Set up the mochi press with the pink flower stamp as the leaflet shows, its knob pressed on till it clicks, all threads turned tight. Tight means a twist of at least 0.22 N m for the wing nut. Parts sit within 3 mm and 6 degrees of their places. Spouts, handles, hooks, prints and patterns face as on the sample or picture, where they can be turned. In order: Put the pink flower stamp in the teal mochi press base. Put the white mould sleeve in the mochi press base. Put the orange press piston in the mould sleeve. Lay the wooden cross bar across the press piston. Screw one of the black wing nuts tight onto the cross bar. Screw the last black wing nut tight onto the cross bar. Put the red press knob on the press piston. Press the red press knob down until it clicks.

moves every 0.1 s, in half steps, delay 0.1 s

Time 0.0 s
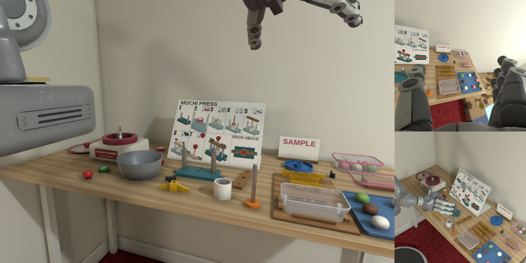C512 R551476375561538569579472445152t500408676i530590678m500590678r470590678e435383335

hold
R500504500e500504500
R500516500e500516500
R500532500e500532500
R500544500e504540505
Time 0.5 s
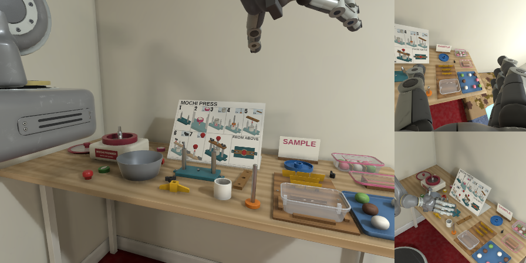C512 R551478375561538569579472445152t500408676i530590678m500590678r470590678e436385335

R500552500e512542519
R500546500e509540512
R500540500e502540501
R500538500e500540500
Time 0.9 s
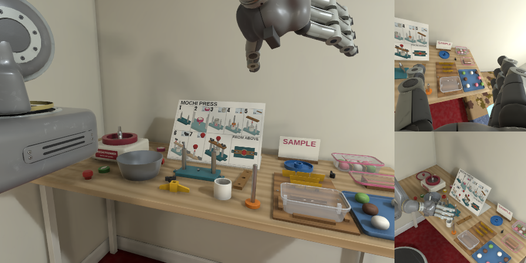C512 R551489375561538569579472445152t500408676i530590678m500590678r470590678e437394337

R501540498e500542500
R502542501e498542499
R500542500e499542497
R498534499e493540489
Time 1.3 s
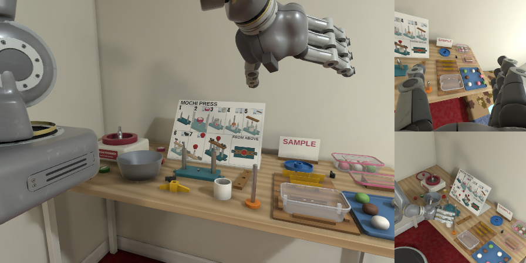C512 R551498375561538569579472445152t500408676i530590678m500590678r470590678e437403338

R500522500e484536477
R501508498e488518484
hold
hold
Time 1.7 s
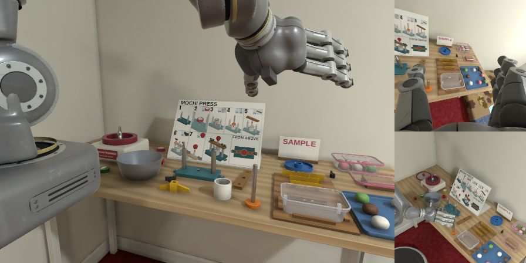C512 R551502375562537569579472445152t500408676i530590678m500590678r470590678e435410334

hold
hold
B502500500
B512500500
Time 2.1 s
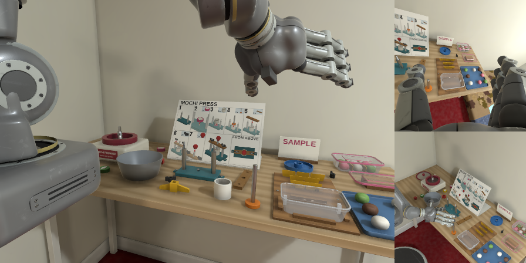C512 R551502375561538569579472445152t500408676i530590678m500590678r470590678e435409335

B526500500
B536500500
B534500500
B521500500
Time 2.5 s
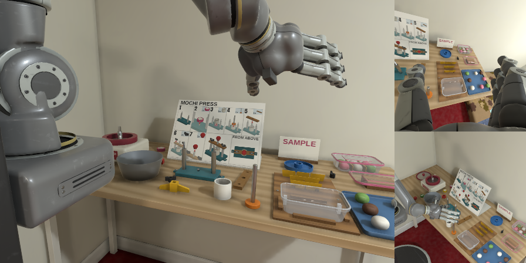C512 R555502387561538569579472445152t500408676i530590678m500590678r470590678e439409344

hold
hold
hold
hold
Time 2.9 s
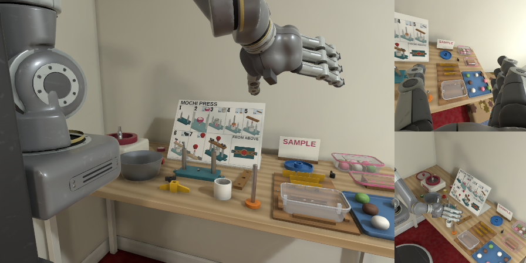C512 R555502389562538569579472445152t500408676i530590678m500590678r470590678e440409349

hold
hold
R495504509496498500500t500504500i500496500m500496500r500496500
R488510521490496501500t500512500i500488500m500488500r500488500
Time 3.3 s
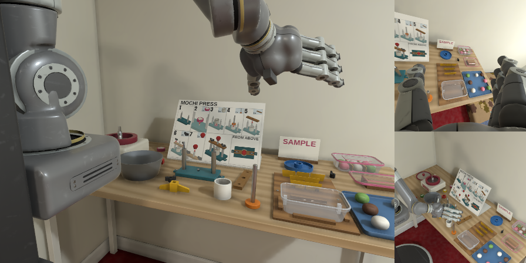C512 R555502390561538569579472445152t500408676i530590678m500590678r470590678e440409349

R479514536480494502500
R471520550473490503500t500510499i500489499m500489499r500489499
R462526561468486502500t500508499i500490499m500490499r500490499
R456530572463484504500t500507500i500489500m500489500r500489500
